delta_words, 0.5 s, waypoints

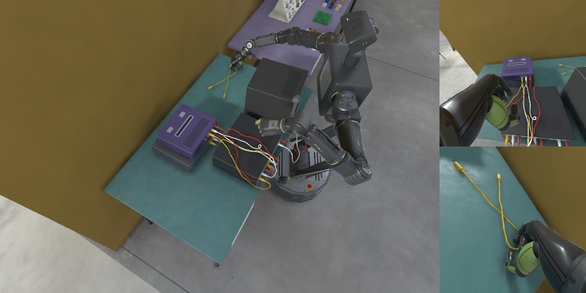R 119 1395 1479, 5 100 -6, -99 4 -13, 10, tips 18 29 107, 17 66 108, 6 43 74, -10 40 66, -21 39 59. L 209 972 681, 6 91 42, 99 0 -14, 11, tips 18 -29 106, 17 -65 107, 6 -43 74, -10 -40 66, -21 -39 60. Base. Camera 1391, 0 86 51, 100 0 0

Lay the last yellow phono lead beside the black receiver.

R right 1 down 3 tipaway 0 close 7t500505500i500495500m500500500r500500500l499500499 L right 0 tipaway 0 open 1t500500500i500500500m500500500r500500499l500500500 B500500500
